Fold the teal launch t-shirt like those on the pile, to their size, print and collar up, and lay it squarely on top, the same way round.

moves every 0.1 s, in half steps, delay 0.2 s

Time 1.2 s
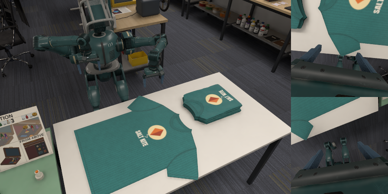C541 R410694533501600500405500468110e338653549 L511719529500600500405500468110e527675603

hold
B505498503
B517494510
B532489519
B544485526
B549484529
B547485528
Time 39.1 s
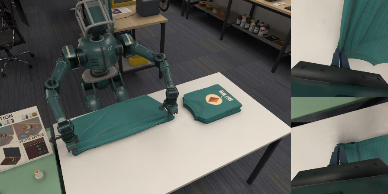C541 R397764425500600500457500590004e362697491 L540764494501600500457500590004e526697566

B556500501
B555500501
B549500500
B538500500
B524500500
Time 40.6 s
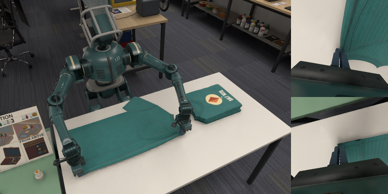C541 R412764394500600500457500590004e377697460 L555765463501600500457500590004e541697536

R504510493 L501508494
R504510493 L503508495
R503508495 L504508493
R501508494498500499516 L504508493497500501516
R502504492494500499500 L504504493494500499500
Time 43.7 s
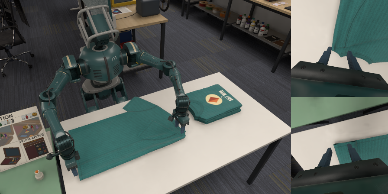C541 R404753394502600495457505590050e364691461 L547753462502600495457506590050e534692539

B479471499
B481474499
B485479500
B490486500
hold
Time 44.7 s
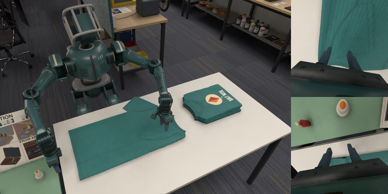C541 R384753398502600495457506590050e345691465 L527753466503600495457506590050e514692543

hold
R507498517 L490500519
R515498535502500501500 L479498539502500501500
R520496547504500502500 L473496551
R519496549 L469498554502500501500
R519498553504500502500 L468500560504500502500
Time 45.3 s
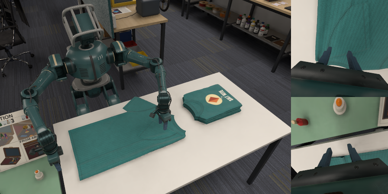C541 R386752402502600496457505590050e340689466 L524752471503600496457505590050e519690550

R517498557504500500497 L466498563e527492551
R515500560504500500500 L462498566503500504500e524488552
R510500562504500502500 L460500570
R503502563504500502500 L461502572504500502500
R498500563504500500500 L461500572504500502497
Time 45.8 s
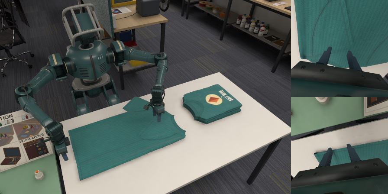C541 R390752418501600498457502590047e332686467 L514752488501600497457503590050e527688565

R493504564 L460498574504500502500
R491506568 L459500576504500502500
R487510570 L459504576504500502500e509496550
R485512569e465498515 L459508576
R484514568 L458514573
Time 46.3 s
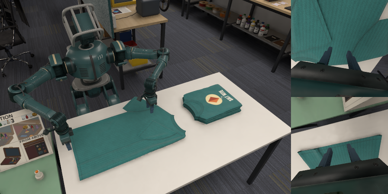C541 R389753435500600500457500590047e322686471 L503752508501600499457501590047e530689580

R484516568 L460520574
R481520565 L461526572
R481520560502500501497 L464528567
R481520556 L468528564
R481522551 L470528561
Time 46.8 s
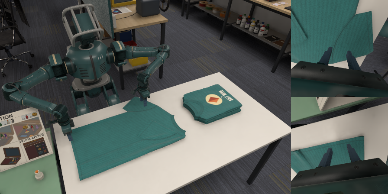C541 R384757453500600500457500590046e313687475 L493757527500600499457501590047e532691592

R482524547 L471528557
R480532541 L473528549502500501497
R480538537 L477528542
R479540534 L482526533
R498502495500500500500 L499496493
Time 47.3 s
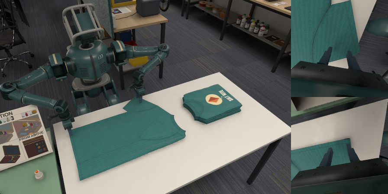C541 R380762465501600498457502590044e307690478 L485765543500600500457500590043e531695601

L505486478
R499500490502500501500
hold
R496504500
R499504497500500500500
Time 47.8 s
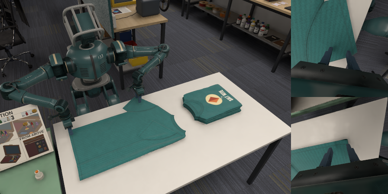C541 R381761464501600497457504590044e308690478 L485766544499600500457500590044e531695601

Re505490498
Re505482498
Re503482499
hold
R493504501
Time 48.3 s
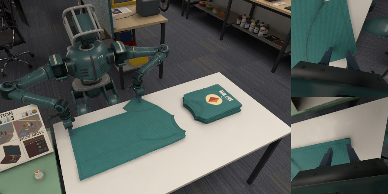C541 R382761464502600496457504590044e309687477 L485765544499600500457500590044e531695601

hold
hold
R498502499500500500500
Re503486499
Re510470499
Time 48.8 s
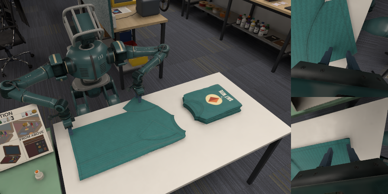C541 R381761464502600496457504590044e309686478 L485765543499600500457500590044e531695601

Re514458499
Re516454500
Re519456499
Re522452501
Re524450502
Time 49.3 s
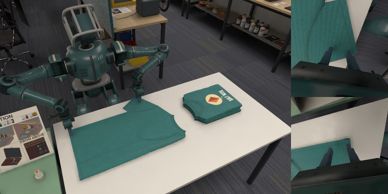C541 R381761464502600496456504590044e312676477 L485765543500600500457500590044e531695601

R498500499e523456503
Re512474502
hold
hold
hold
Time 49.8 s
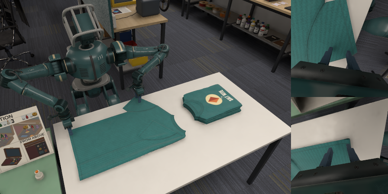C541 R381761464502600496456504590044e317667478 L485765543500600500457500590044e531695601

R498502499 L498500499
R496500498 L496500498 B500502500
R493500496 L493500496 B500504500
R491500495 L491502495 B500505500
R488502496 L489502494 B500506500
R485502494 L486500492 B500508500
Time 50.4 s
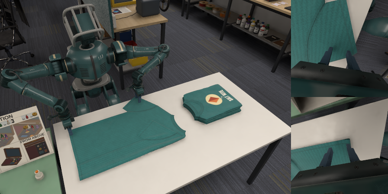C541 R381761464502600496456504590044e317668479 L484765543500600500457500590044e532695599

R484500491 L483500493 B500509500
R482498491 L481500492 B500510500
R481500490 L480500491 B500511499
R479500489 L478500490 B500513499
R476500489 L477502488 B500514500
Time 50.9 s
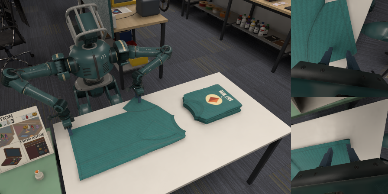C541 R381761464502600496456504590044e316669483 L484765543500600500457500590044e537695595

R474500489 L475502487 B500514500
R473502488 L473500488 B500515500
R473502488 L471500487 B500516500
R473500488 L471500487 B500516500
R471500487 L471500487 B500516499
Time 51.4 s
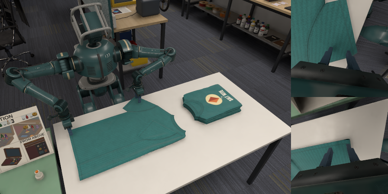C541 R381761464502600496456504590044e317672490 L484765543500600500457500590044e544696588

R469500486 L469500486 B500517499
R469500486 L469500486 B500517499
R472500485 L471500487e486494454 B500517500
R472500485 L471500487e483494455 B500516500
R471500487 L471500487e487502461 B500516500
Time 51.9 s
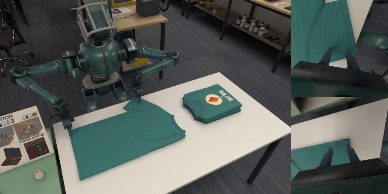C541 R380761464501600496457504590044e318677499 L484765543499600500458500591044e549697579

R473500488 L471500487 B500516499
R473502488 L473500488 B500515499
R474500489 L474500489 B500514500
R476500489 L476500489 B500513500
R479500489500500500500 L479500489 B500513500
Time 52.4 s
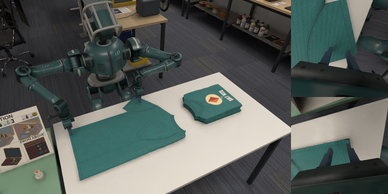C541 R380761464501600496457504590044e321681506 L484765543499600500458500591044e553697572

R479500489 L481500490 B500512500
R481500492 L481500492 B500510500
R483500493 L483500493 B500509499
R486502492 L486500492 B500507499
R489500494 L489500494 B500506500
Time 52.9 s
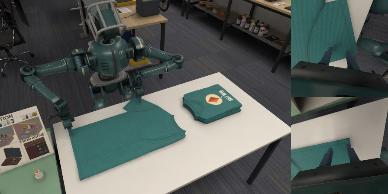C541 R380761464502600496457504590044e324684511 L484765543499600500458500591044e555698568

R491500495 L490500497 B500505500
R495500497 L494500499 B500504500
L496502498
hold
hold
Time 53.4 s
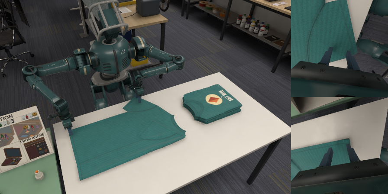C541 R380761464501600496457504590044e325684513 L484765543499600500458500591044e556699567

hold
R500500500
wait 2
R495510509502500501500 L499504506
R492520519504500502500e495518504 L497508514
R490526522506500501500e492524507 L495510518501498498500
R491524520506500501500e492522507 L494510515
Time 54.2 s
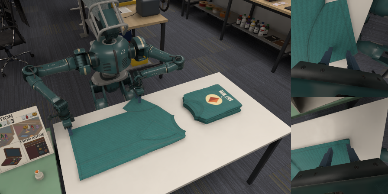C541 R380763465501600497457503590044e324686514 L484766544499600500458500591044e555699567

R493520512 L497510510
R498514504 L500510504
R500512500 L500508500
R500512500 L500508500
R500512500e502506496 L500510500
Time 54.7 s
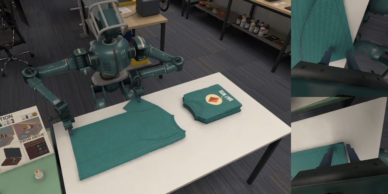C541 R378768469500600500457500590044e324689514 L483769546500600500457500590044e555701566

R500510500e497510501 L500510500
hold
L500506500500500500500
R500506500
hold
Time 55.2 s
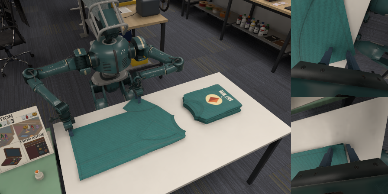C541 R378770468500600499457501590044e324690514 L483770546500600500457500590043e555702566

R500506500502500501494 L501506498500500500492
R501506498 L502506496
R502506496502500501488 L503506495502500501490
R502506496 L504506493
R502506496503500499492 L504506493500500500493
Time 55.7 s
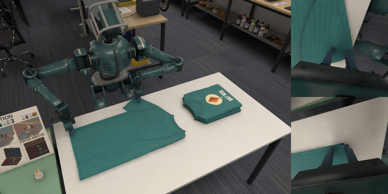C541 R379770468500600499457501590032e324690514 L483770546500600500457500590031e555702566

R501506494e500510496 L505506491
R500506496502500501495 L504506493500500500494
R501506494 L504506493
R503506495502500501490 L504506493501498498490
R504506493502500501491 L506506489501498498491
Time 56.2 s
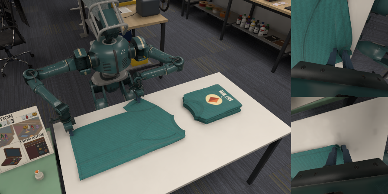C541 R379770466500600499457501590019e325691513 L484770544500600499457500590019e555701567

R502506492502500501495 L505506491502500501495
R502506492500500500495e504508493 L505506491500500500495
R501506494e502510496 L504506493500500500500
hold
hold
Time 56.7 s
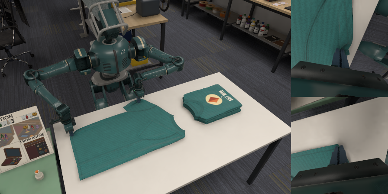C541 R380770464500600499457501590003e326691511 L485770542500600500457500590003e555701567

R500506500
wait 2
R501496498 L505482496
R499486497 L506460489
R500482496 L506450485
R503482495 L507452483
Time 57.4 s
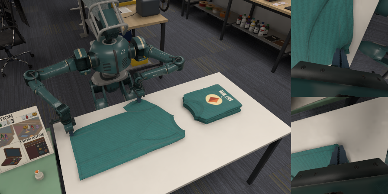C541 R380768464500600500457500590003e326691511 L486766541500600500457500590003e556699567

R505482491 L511452479
R505482491 L512454477
R503484490 L514456474
R503484490 L513456471
R504486488 L514456469
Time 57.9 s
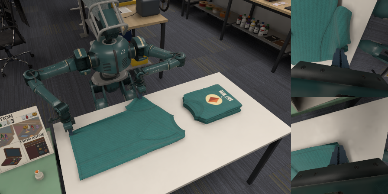C541 R381763462500600500457500590003e327690511 L489753536500600500457500590003e557692568

R505486487 L516456466e499470502
R505484487 L517458464
R505484487 L518460462
R508486486 L520460459
R508488486 L522462455
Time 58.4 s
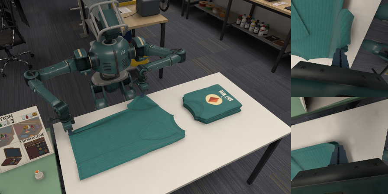C541 R382759459500600500457500590003e328690509 L493741526500600500457500590003e556685568

R507488483 L522464451
R507488483 L523468449
R508490481 L525472445
R509492480 L529480443
R510498481 L528494440e487496482
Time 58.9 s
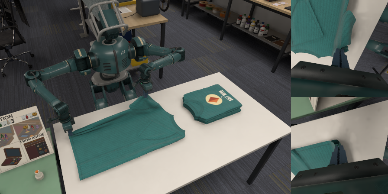C541 R384756454500600500457500590003e331688506 L500732513500600500457500590003e554682565

R509504480 L528512440e485500478
R509508480 L526524443
R508510481 L526530448
R509510484 L524532451
R506510485 L522532455
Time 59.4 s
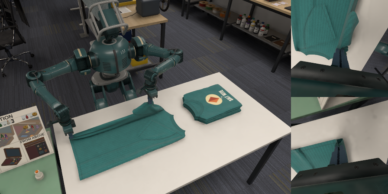C541 R387757449500600500457500590003e336687502 L507735497500600501457499590003e550684559

R506510485 L521536457
R505510487 L519538460
R507512488 L517540464
R507512488 L514538465
R506512489 L515540467
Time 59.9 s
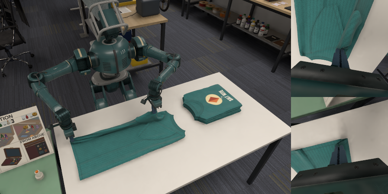C541 R389760445500600500457500590003e339687499 L512744486500600501457500590003e545689554

R503512490 L514540469
R503514490 L512540473
R505514491 L511542474
R504514493 L511544479e484518487
R503514495e510498494 L510544481e483516489
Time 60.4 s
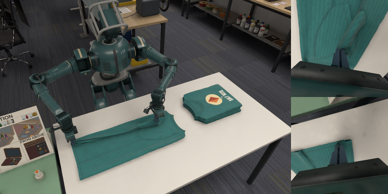C541 R390763442500600500457500590003e342688497 L516756478500600501457500590003e541695549

R500514496 L506542485e485518490
R502512496 L506540489
R501508498 L503524495
hold
hold
